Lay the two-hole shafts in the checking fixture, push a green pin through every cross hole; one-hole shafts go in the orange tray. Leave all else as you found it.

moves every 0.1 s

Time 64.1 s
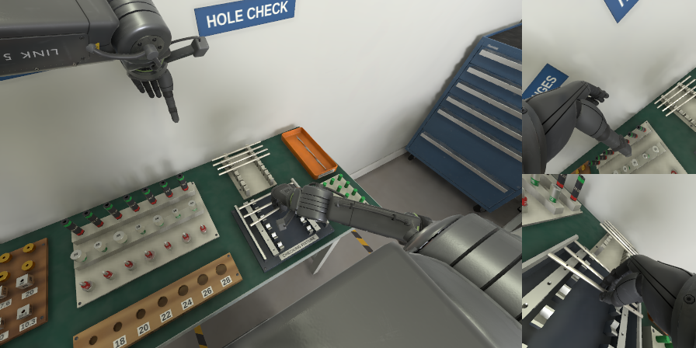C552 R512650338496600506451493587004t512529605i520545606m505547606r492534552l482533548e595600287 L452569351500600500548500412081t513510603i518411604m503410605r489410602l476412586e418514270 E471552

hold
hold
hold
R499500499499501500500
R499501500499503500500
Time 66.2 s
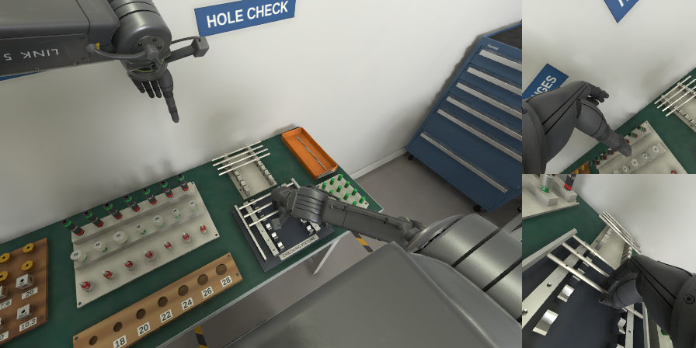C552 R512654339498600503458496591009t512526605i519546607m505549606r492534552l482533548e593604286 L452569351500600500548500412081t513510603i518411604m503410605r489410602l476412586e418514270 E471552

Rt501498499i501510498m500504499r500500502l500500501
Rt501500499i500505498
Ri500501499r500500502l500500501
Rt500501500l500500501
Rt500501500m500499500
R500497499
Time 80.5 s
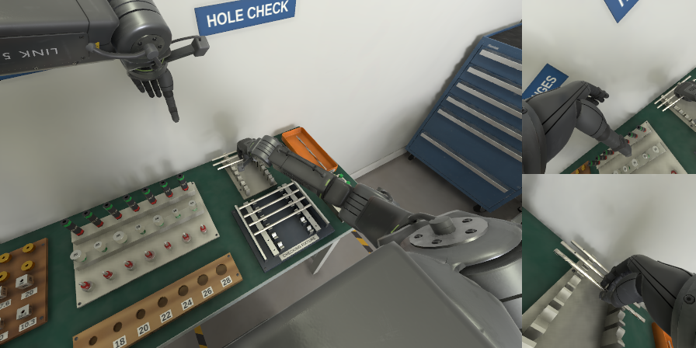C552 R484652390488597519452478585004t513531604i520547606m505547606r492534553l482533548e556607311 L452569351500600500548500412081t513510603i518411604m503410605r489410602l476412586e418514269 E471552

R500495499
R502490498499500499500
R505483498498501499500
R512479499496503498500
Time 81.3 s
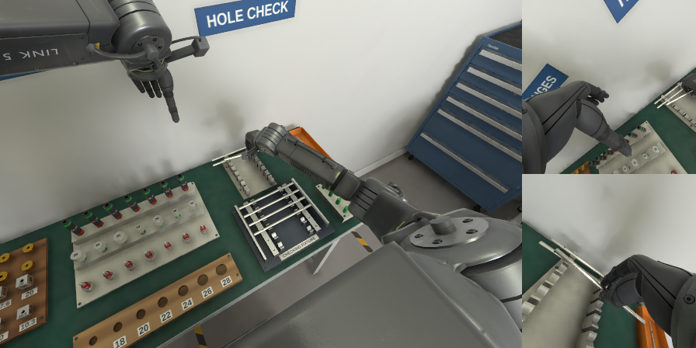C552 R492644391493599514463484592004t513531604i520547606m505547606r492534553l482533548e561604313 L452569351500600500548500412081t513510603i518411604m503410605r489410602l476412586e418514269 E471552

R531495506499524500500
R531496507499524500500
R531497507499524500500
R531497506499524500500
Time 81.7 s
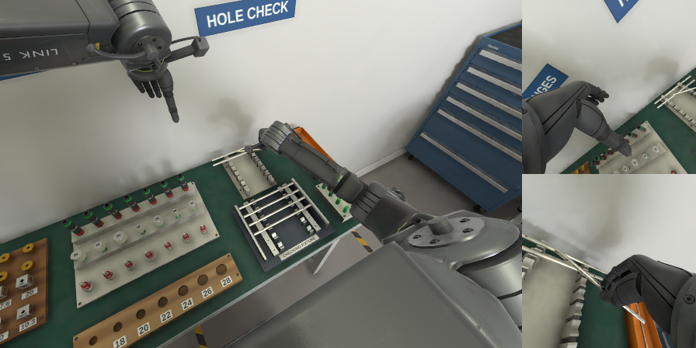C552 R503644393496599514489486598004t513531604i520547606m505547606r492534553l482533548e562606311 L452569351500600500548500412081t513510603i518411604m503410605r489410602l476412586e418514269 E471552

R531497506499525500500
R531497506499525500500
R531498506499525500500
R531498507499525499500
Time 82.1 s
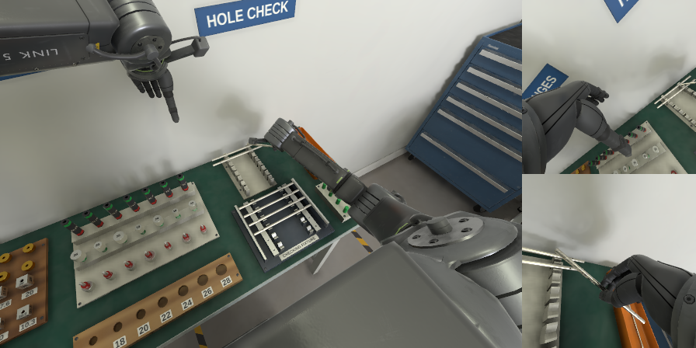C552 R513643396499599513516487598004t513531604i520547606m505547606r492534553l482533548e561607310 L452569351500600500548500412081t513510603i518411604m503410605r489410602l476412586e418514269 E471552

R531500506499525499500
R531500506499525500500e493498505
R531501506499524500500
R530499509500524500500e484502503
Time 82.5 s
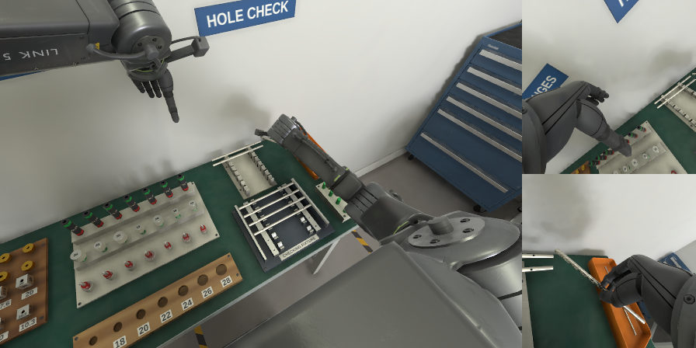C552 R523644398503599511542489590004t513531604i520547606m505547606r492534553l482533548e559607311 L452569351500600500548500412081t513510603i518411604m503410605r489410602l476412586e418514269 E471552

R530499509500524500500e457516491
R532502506499525500500e447518488
R532505503498525500500e445512491
R531508502497525499500e455501500
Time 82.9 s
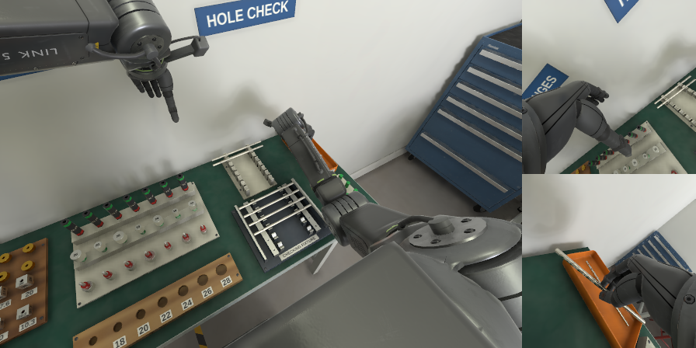C552 R532644401504599510562490578004t513531604i520547606m505547606r492534553l482533548e547611308 L452569351500600500548500412081t513510603i518411604m503410605r489410602l476412586e418514269 E471552

R527507503498525499500e462493507
R521509504498524499500e467487513
R515509503499522499500e472484515
R508508502499518499500e478484515
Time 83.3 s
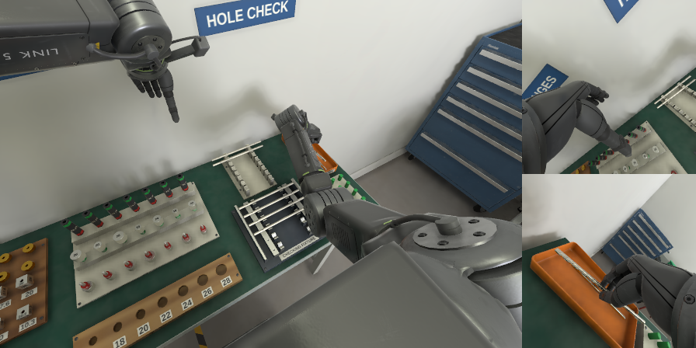C552 R540647402507600505582492557004t513531604i520547606m505547606r492534553l482533548e536608311 L452569351500600500548500412081t513510603i518411604m503410605r489410602l476412586e418514269 E471552

R504506501500513499500e484486512
hold
R500501499500504500500
hold
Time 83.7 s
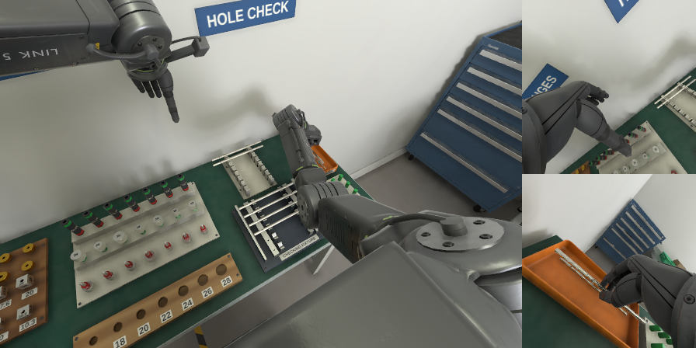C552 R541649403508600505587491549004t513531604i520547606m505547606r492534553l482533548e532605313 L452569351500600500548500412081t513510603i518411604m503410605r489410602l476412586e418514269 E471552

hold
hold
R500502498500499500500
R500507498
R500515498
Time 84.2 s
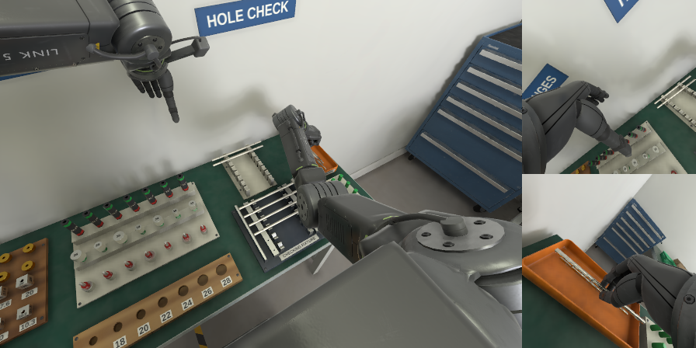C552 R541650403507600504587492549004t513531604i520547606m505547606r492534553l482533548e532605314 L452569351500600500548500412081t513510603i518411604m503410605r489410602l476412586e418514269 E471552

R500521498500499499500
R500522499
R500520498500499500500
R499513498
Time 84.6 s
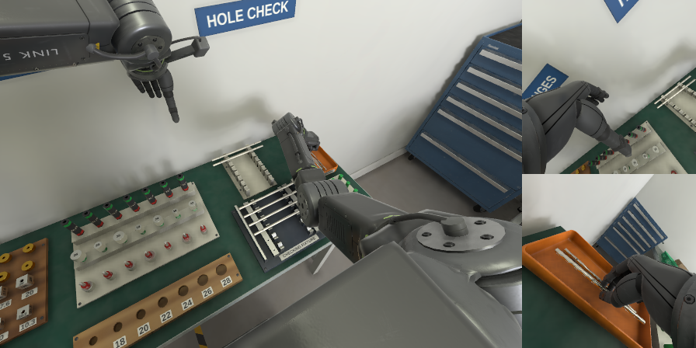C552 R541657403508600504586491550004t513531604i520547606m505547606r492534553l482533548e532605314 L452569351500600500548500412081t513510603i518411604m503410605r489410602l476412586e418514269 E471552

R499508498
hold
hold
hold
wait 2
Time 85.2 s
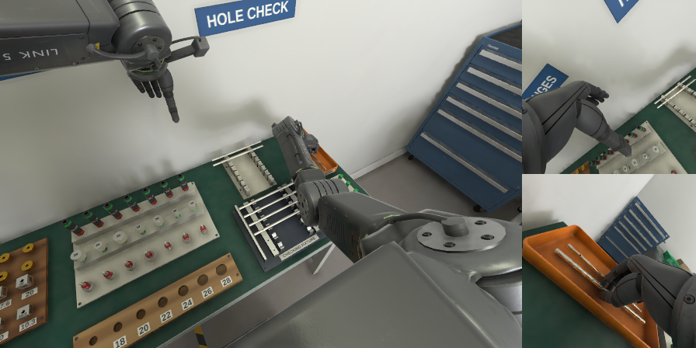C552 R541659403507600504586492550004t513531604i520547606m505547606r492534553l482533548e532604314 L452569351500600500548500412081t513510603i518411604m503410605r489410602l476412586e418514269 E471552

hold
R500498498
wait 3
Rt501502500m500499500
Rt500501500i500499500m500499500
Rt500499500i500501500m500501500
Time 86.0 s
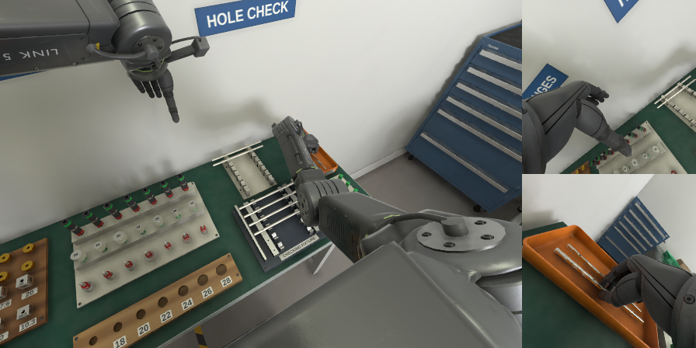C552 R541659403507600504586492550004t513530605i520547606m505547606r492534553l482533548e532605314 L452569351500600500548500412081t513510603i518411604m503410605r489410602l476412586e418514269 E471552

Rt500498500i500502500m500502500
Rt500497500i500503500m500503500
Rt500497500i500504500m500503500
Rt500497500m500503500
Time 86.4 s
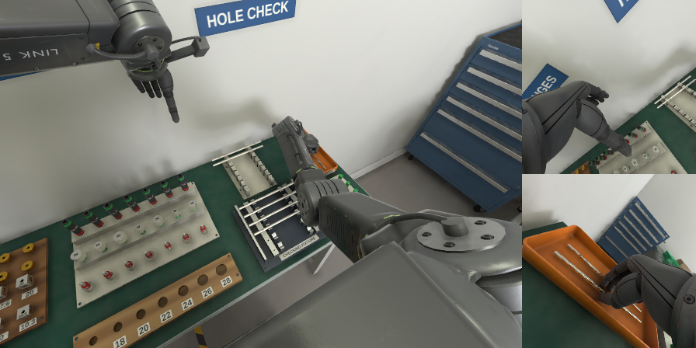C552 R541659403507600504586492550011t513527605i520551606m505550606r492534553l482533548e532605314 L452569351500600500548500412081t513510603i518411604m503410605r489410602l476412586e418514269 E471552

hold
hold
hold
hold
R499498498
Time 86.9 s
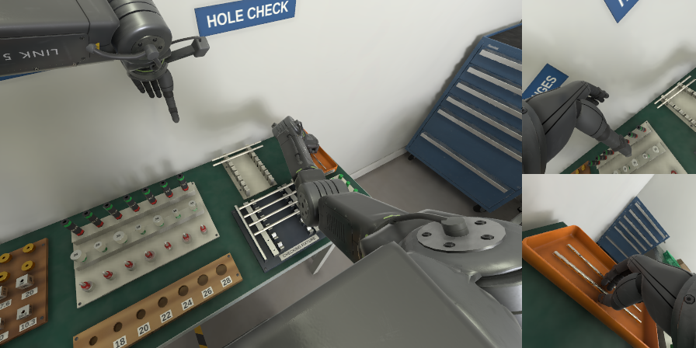C552 R541659403507600504586492550013t513526605i520552606m505552606r492534553l482533548e532605314 L452569351500600500548500412081t513510603i518411604m503410605r489410602l476412586e418514269 E471552

R499493498
R499486498i500501500m500501500
R499478498501498499500t500501500r500500501l500500501
R498471496502494499500i499500500r500500502
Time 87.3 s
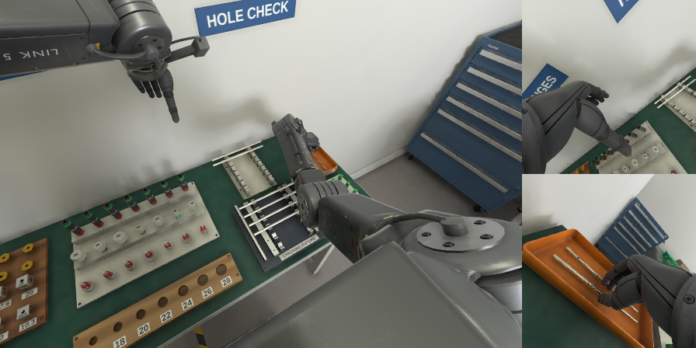C552 R541656403508600504586491550014t513526605i520553606m505552606r492534553l482533548e532605314 L452569351500600500548500412081t513510603i518411604m503410605r489410602l476412586e418514269 E471552

R494469495505489499500i500499500
R490471493507484498500l500500501
R485477491509480498500m500500499l500500501
R480485491510478497500
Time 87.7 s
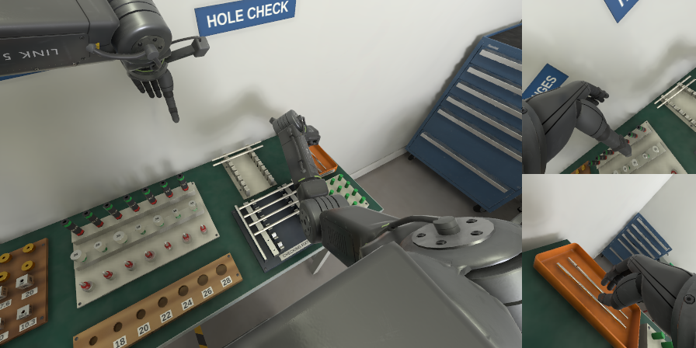C552 R538647402508599512577487562013t513527605i520552606m505553606r492534555l482533549e534611307 L452569351500600500548500412081t513510603i518411604m503410605r489410602l476412586e418514269 E471552

R475491491510477497500
R472496491510477497500
R470498491510477497500e514515477
R470500491511477498500e525512482
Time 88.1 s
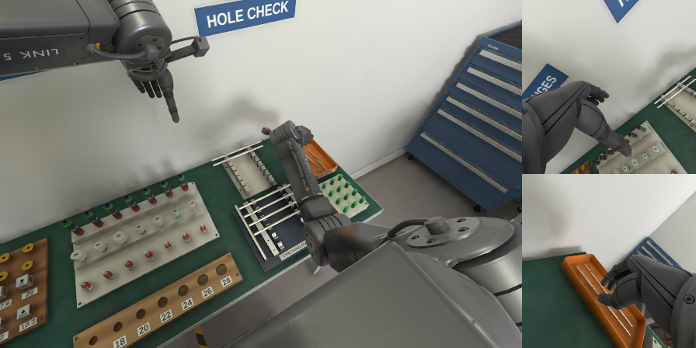C552 R530645400507597524559477577013t513527605i520552606m505553605r492534555l482533550e537617298 L452569351500600500548500412081t513510603i518411604m503410605r489410602l476412586e418514270 E471552

R470500491511477498500e530509486
R470501491510476498500e528506488
R470501491510476498500
R470501492510476498500
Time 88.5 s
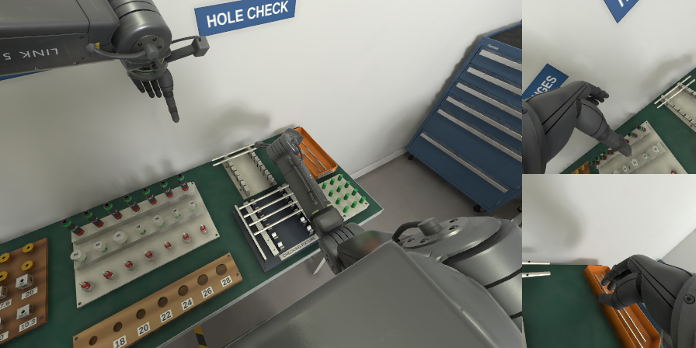C552 R520645398502593536537466586013t513527605i520552606m505553605r492534555l482533550e545620293 L452569351500600500548500412081t513510603i518411604m503410605r489410602l476412586e418514270 E471552

R470501492510476498500
R470500492510476498500
R470500492510477498500
R471500492510477498500
